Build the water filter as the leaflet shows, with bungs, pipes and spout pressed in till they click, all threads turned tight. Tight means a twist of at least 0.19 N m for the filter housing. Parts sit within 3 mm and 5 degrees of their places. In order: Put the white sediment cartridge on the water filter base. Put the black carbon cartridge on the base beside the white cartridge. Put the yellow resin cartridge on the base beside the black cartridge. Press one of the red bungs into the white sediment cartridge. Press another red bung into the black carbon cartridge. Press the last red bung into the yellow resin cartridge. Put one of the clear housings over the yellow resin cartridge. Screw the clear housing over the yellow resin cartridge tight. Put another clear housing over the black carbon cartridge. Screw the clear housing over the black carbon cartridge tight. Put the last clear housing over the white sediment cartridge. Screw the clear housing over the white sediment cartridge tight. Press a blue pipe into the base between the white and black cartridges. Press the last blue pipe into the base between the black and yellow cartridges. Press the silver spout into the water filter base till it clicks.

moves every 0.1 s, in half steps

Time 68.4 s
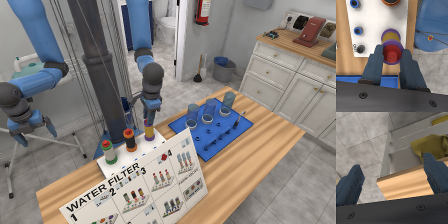C544 R376648365500600500588500547094e372611442 L483644390487599492452501588028e472608469

hold
hold
L500484500
L504470501500500500540
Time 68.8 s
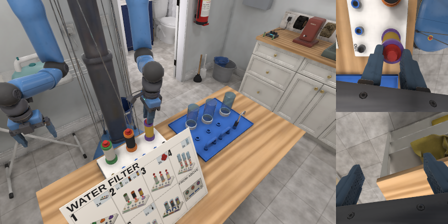C544 R376648365500600500588500547094e372611442 L483642390487599492452501588028e472608469

L520468511497502497540
L542474520492504493540
L567488533492506491540
L589500543498508489531
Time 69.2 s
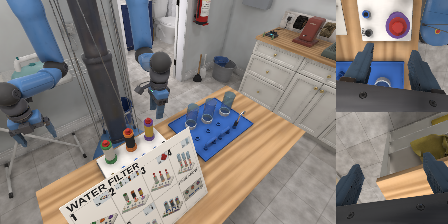C544 R376648365500600500588500547094e372611442 L494637395492599488456507589062e473609472

L599508546502508488500
L600510546506508489500
L600512546508508490500
L601510545507508492500
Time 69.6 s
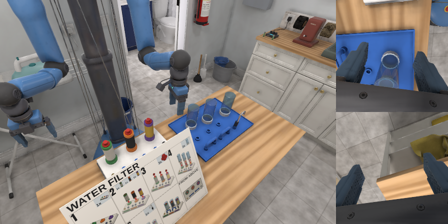C544 R376648365500600500588500547094e372611442 L516640406499600492462507592072e477609474

L597510543509508492500
L590508541508508494500
L569506534508508496500
L547504522
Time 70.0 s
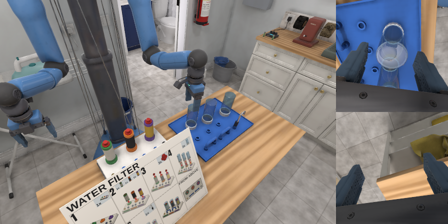C544 R376648365500600500588500547094e372611442 L534641414501600497468503595072e483608473

L524502510503502499500
hold
hold
hold
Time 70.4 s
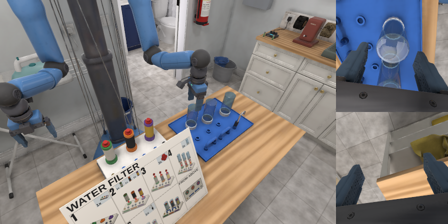C544 R376648365500600500588500547094e372611442 L536641415501600498468502595072e484608472

L499522502
L499544502502500501500
L500552500
L500554500502500501500
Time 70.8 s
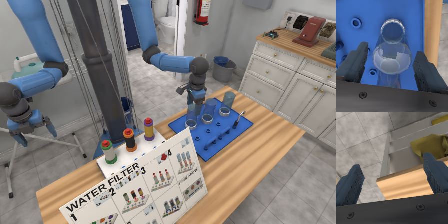C544 R376648365500600500588500547094e372611442 L536651415501600499468501595072e483608473

L497556501
L497554501502500501500
L498544499
L500532500500500500480
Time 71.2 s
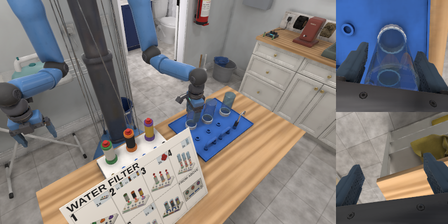C544 R376648365500600500588500547094e372611442 L535662415500600501468500595072e482608474

L500518500
L500506500
L500500500
hold
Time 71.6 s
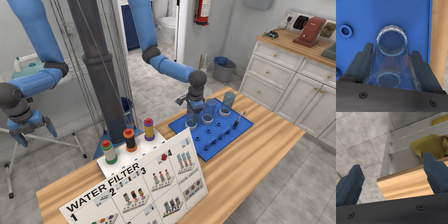C544 R376648365500600500588500547094e372611442 L536663415500600500468500595057e482608474

hold
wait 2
L500486500
L498472499
L489456496496500499500
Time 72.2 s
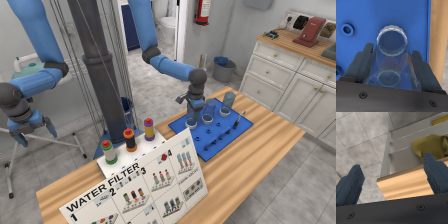C544 R376648365500600500588500547094e372611442 L535660415500600500468500595057e482608474

L478444490494500500500
L459434484492500499500
L442430478490500499500
L432434477490500499500
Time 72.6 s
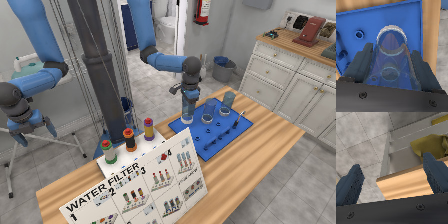C544 R376648365500600500588500547094e372611442 L527646411502600494468506595057e479609476

L427438473490500499500
L425444473488500498500
L422446474485500499500
L422446476484500499500
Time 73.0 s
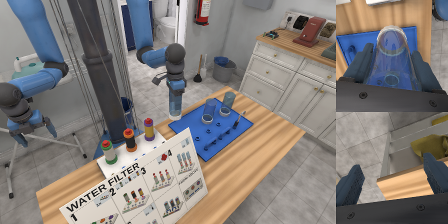C544 R376648365500600500588500547094e372611442 L510633405504599484468516594057e474610478

L422446476482500498500
L418448474482500498500
L418454474484500499500
L423468472489500501500
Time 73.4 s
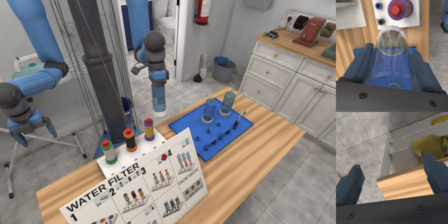C544 R376648365500600500588500547094e372611442 L492622400506596471469529590057e470611480

L432486471
L458506475501502503500
L482520485506502502500
L496516494506500502500
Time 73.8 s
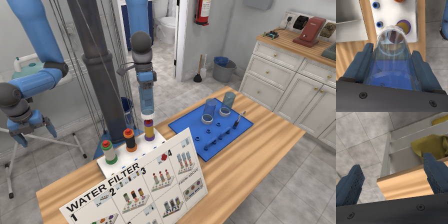C544 R376648365500600500588500547094e372611442 L482622395505596471469529591057e469610477

hold
hold
L500498500
L498500499
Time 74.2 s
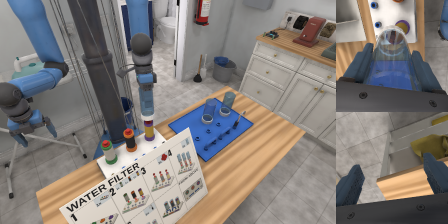C544 R376648365500600500588500547094e372611442 L482623395504596473469527591057e469610477

L499510496504500499500
L500520494508500501500
L501526492510500501500
L502528494510500501500
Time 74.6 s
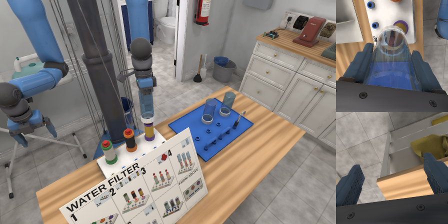C544 R376648365500600500588500547094e372611442 L482627393504598478469522592057e469610475

L502530494510500501500
L501532492512500502500
L501536490516500503500
L501540490516500503500
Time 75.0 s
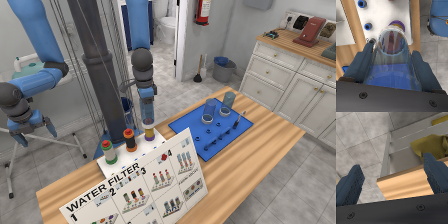C544 R376648365500600500588500547094e372611442 L482635392502599488468512594057e470609471

L501544490518500502500
L501546492518500502500
L501544496510500501500
L500542500
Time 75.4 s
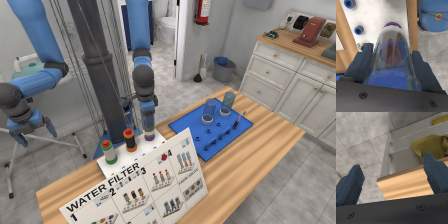C544 R376648365500600500588500547094e372611442 L482645390501600500468500595057e471608466

L499538502
L499532502
L499526502
L500520500
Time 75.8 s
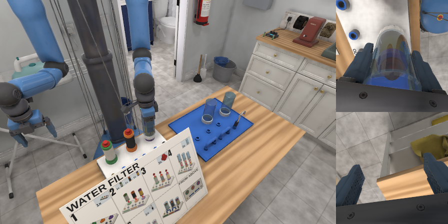C544 R376648365500600500588500547094e372611442 L482653390501600500468500595057e470608468

L500514500
L500508500
L498502499
hold
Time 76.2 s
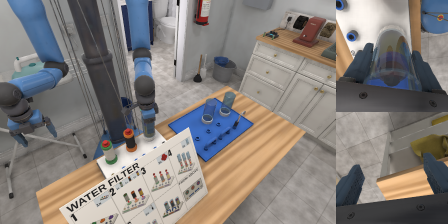C544 R376648365500600500588500547094e372611442 L482655390501600500468500595057e470608468

hold
L498504499500544500500
L498504499500586500500
L498504499500600500500
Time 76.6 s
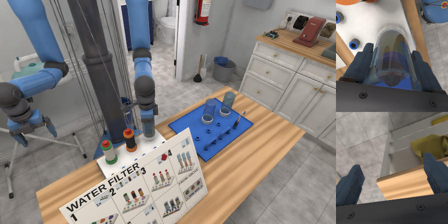C544 R376648365500600500588500547094e372611442 L482655390501600500500500600057e470608468

L498504499500602500500
L499504497500602500500
L499504497500602500500
L499504497500602500500
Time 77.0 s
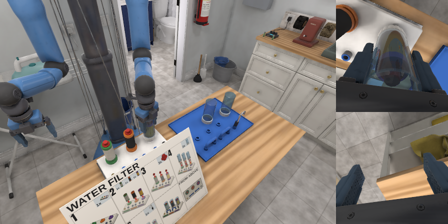C544 R376648365500600500588500547094e372611442 L482655390500600500570500572057e470608468

L499504497500604500500
L497504497500604500500
L497504497500602500500
L497504497500602500500
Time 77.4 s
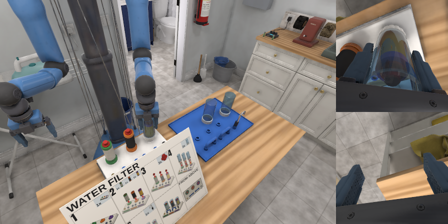C544 R376648365500600500588500547094e372611442 L483655390500600499600500502057e470608468

L497504497500604500500
L497504497500604500500
L496504499500602500500
L496504499500602500500
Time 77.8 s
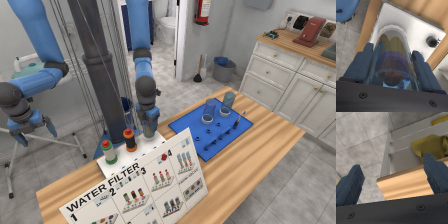C544 R376648365500600500588500547094e372611442 L483655390499600499572500431057e471608468

L496504499500602500500
L496504499500602500500
L496504499500604500500
L496504499500604500500
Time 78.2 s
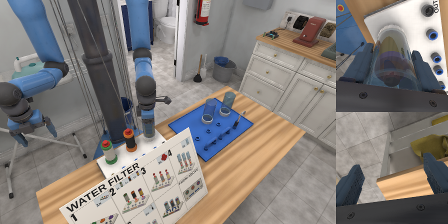C544 R376648365500600500588500547094e372611442 L483655390499600500513500401057e471608468

L496504499500602500500
L496504499500602500500
L496504499500602500500
L496504499500604500500
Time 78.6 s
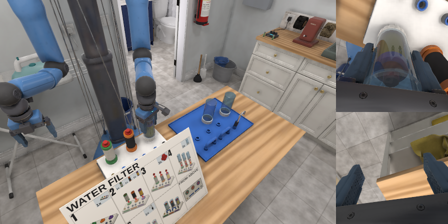C544 R376648365500600500588500547094e372611442 L483656390499600501432500427057e471608468

L496504499500596500510
L496504499500560500509
hold
L498504499500504500500
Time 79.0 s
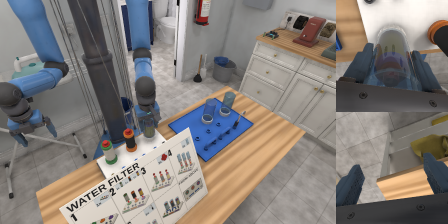C544 R376648365500600500588500547094e372611442 L483656390500600501407500464057e471608467

hold
hold
L497498501498494499500
L499498502498458499500
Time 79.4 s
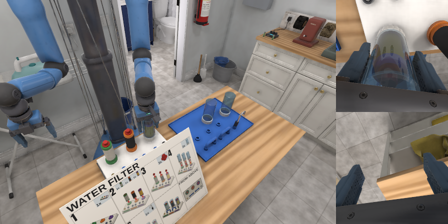C544 R376648365500600500588500547094e372611442 L482656390500600500407500463066e470608468

L499500502500418500500
L500500500500402500500
L501500498500400500500
L501500498500398500500
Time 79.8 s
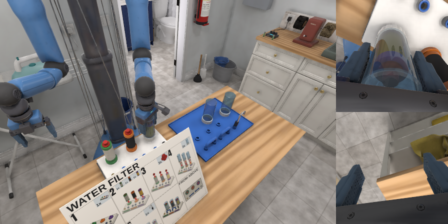C544 R376648365500600500588500547094e372611442 L482656390500600500452500412066e470608468

L500498500500398500500
L499498502500398500500
L499500502500400500500
L500500500500400500500
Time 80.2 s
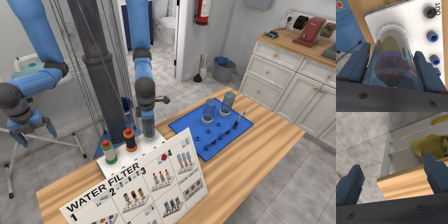C544 R376648365500600500588500547094e372611442 L482656390500600500528500404066e470608468

L500500500500400500500
L500500500500398500500
L500500500500398500500
L500498500500400500500
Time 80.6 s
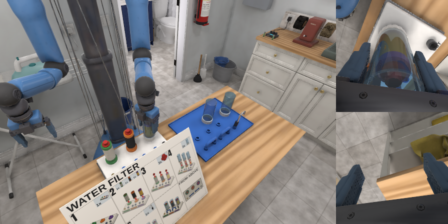C544 R376648365500600500588500547094e372611442 L482656390500600500588500452066e470608468

L500498500500400500500
L500500500500398500500
L500500500500398500500
L500500500500400500500
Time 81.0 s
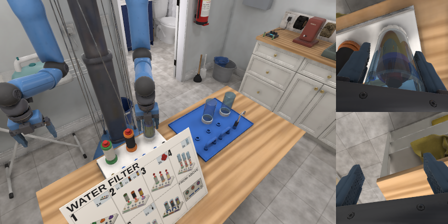C544 R376648365500600500588500547094e372611442 L482656390500600500596500528066e470608468

L500500500500400500500
L500500500500398500500
L500498500500398500500
L500498500498400499500
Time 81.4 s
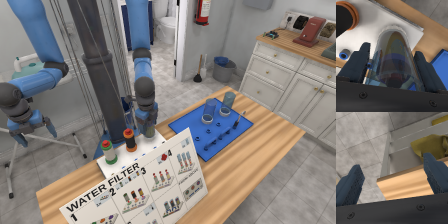C544 R376648365500600500588500547094e372611442 L482656390500600500549500587066e470608468

L500500500498400499500
L499500502500398500500
L500500500500406500500
L500500500500442500500
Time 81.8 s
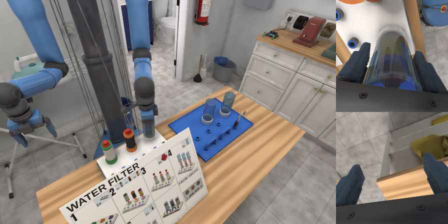C544 R376648365500600500588500547094e372611442 L482656390501600500476500597066e470608468

hold
hold
L500500500500500500486
hold
hold
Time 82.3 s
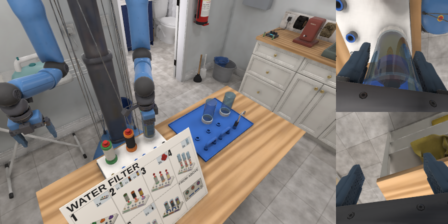C544 R376648365500600500588500547094e372611442 L482656390501600500467500594066e470608468

hold
hold
hold
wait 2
L502498501500544500500
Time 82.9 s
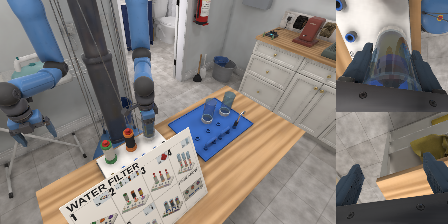C544 R376648365500600500588500547094e372611442 L482656390501600500467500594058e470608468

L500500500500586500500
L501500498500600500500
L501500498500602500500
L501500498500602500500
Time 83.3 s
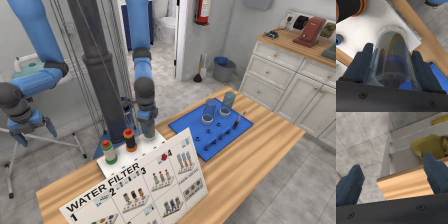C544 R376648365500600500588500547094e372611442 L482656390501600500537500593058e470608469

L501500496500602500500
L501500496500602500500
L499500496500602500500
L499500496500602500500
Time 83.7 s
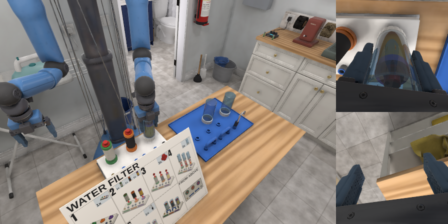C544 R376648365500600500588500547094e372611442 L482656391500600499592500540058e470608469

L499500496500602500500
L497500495500602500500
L497500495500602500500
L496500494502602501500
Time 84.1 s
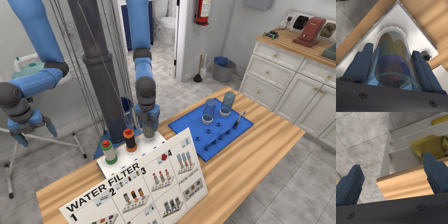C544 R376648365500600500588500547094e372611442 L483657391500600499593500464058e470608469

L496500494500602500500
L495500496500604500500
L495500496500604500500
L495500496500602500500
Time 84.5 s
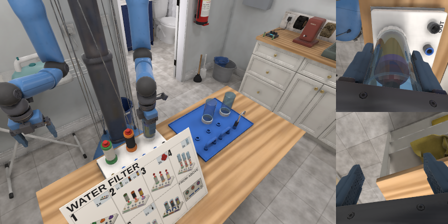C544 R377648365500600500588500547094e372611442 L483657390499600500540500408058e471608469

L494500498500602500500
L494500498501602498500
L494500498501602498500
L494500500501602498500
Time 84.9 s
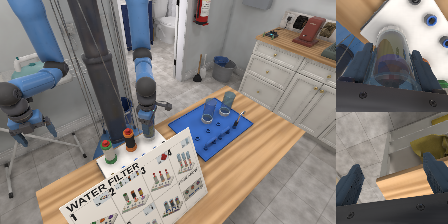C544 R376648365500600500588500547094e372611442 L483657390499600500464500407058e471608468

L494500500501602498500
L494500500500604500500
L493500502500596500510
L495500503500558500508
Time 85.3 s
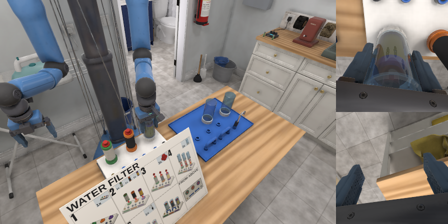C544 R376648365500600500588500547094e372611442 L483657390500600501410500457058e471608468

L495500503500520500500
hold
hold
hold
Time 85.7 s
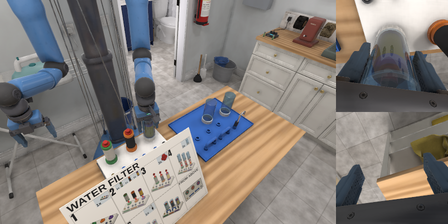C544 R376648365500600500588500547094e372611442 L482657390500600501406500465066e470608468

L500500500500492500500
L500500500500456500500
L500498500500418500500
L500498500500402500500
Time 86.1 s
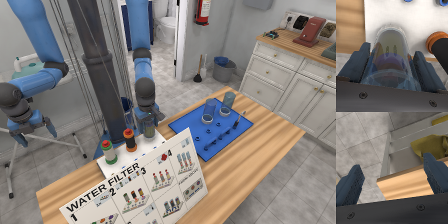C544 R376648365500600500588500547094e372611442 L482657390500600501423500437066e470608468

L500500500500400500500
L500500500500398500500
L500500500500400500500
L500500500500400500500
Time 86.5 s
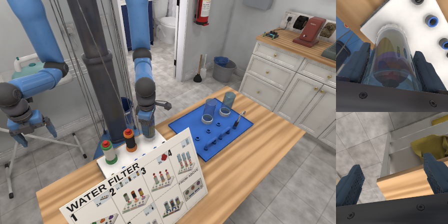C544 R376648365500600500588500547094e372611442 L482657390499600500489500401066e470608468

L500500500500398500500
L500498500500398500500
L500498500500398500500
L499500502502400501500
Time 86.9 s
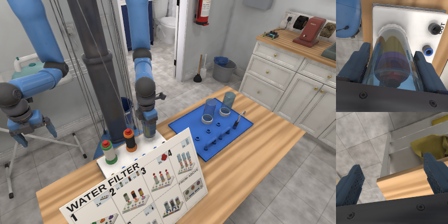C544 R376648365500600500588500547094e372611442 L482657390499600499563500422066e470608468

L499500502502400501500
L500500500500398500500
L501500498500398500500
L500498500500400500500
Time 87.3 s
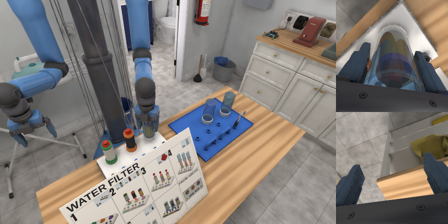C544 R376648365500600500588500547094e372611442 L482657390499600500599501489066e470608468

L500498500500400500500
L500500500500398500500
L500500500500398500500
L500500500500400500500
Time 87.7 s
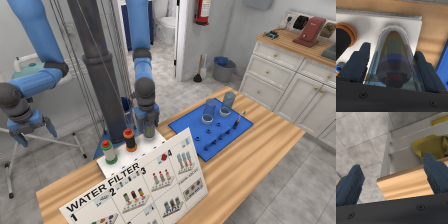C544 R376648365500600500588500547094e372611442 L482657390500600499578500562066e470608468

L500500500500400500500
L500498500500398500500
L499498502500398500500
L499500502500400500500
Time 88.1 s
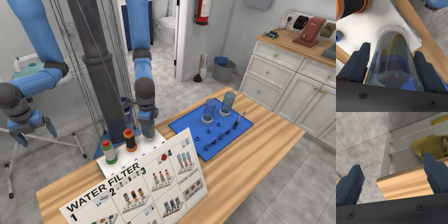C544 R376648365500600500588500547094e372611442 L482657390500600500512500599066e470608468

L500500500500406500500
L500500500500442500500
hold
L502500501500498500500
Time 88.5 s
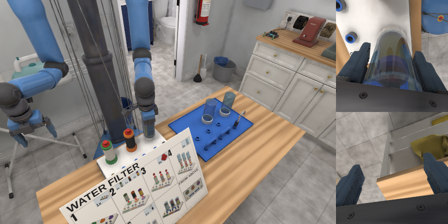C544 R376648365500600500588500547094e372611442 L482657390500600500467500595066e470608468

L502498501500500500486
L500498500
hold
hold
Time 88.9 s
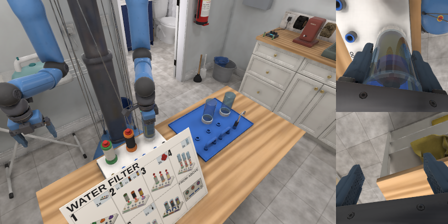C544 R376648365500600500588500547094e372611442 L482657390500600500467500595057e470608468

hold
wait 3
L500500500498544499500
L500500500500586500500
L501500498500600500500
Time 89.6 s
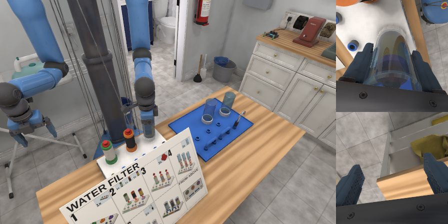C544 R376648365500600500588500547094e372611442 L482657390500600500499500600057e470608468

L499500497500602500500
L499500497500602500500
L499500497500602500500
L499500497500600500500
